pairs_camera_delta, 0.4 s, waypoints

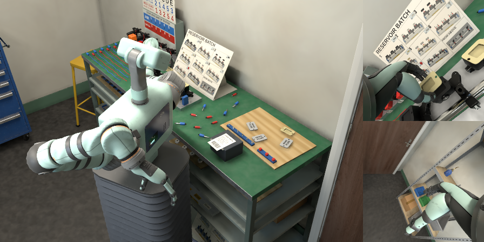R -63 194 1038, 5 79 60, 89 25 -39, 81, tips 13 -10 103, 18 89 104, 3 90 105. L -81 -313 2304, 4 80 60, -78 40 -48, 39, tips 13 -13 104, 20 -65 106, 6 -65 105. Base. Camera 1284, -4 -80 -60

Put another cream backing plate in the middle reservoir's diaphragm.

R: position x=+0 y=+0 z=+0 rotation rx=+0.0 ry=-0.1 rz=+0.1 | L: position x=+1 y=+17 z=+11 rotation rx=+0.4 ry=+0.2 rz=-0.3 grip=-15 thumb thumb_x=-1 thumb_y=-3 thumb_z=+0 index index_x=+0 index_y=+1 index_z=-1 middle middle_x=+0 middle_y=+1 middle_z=+0
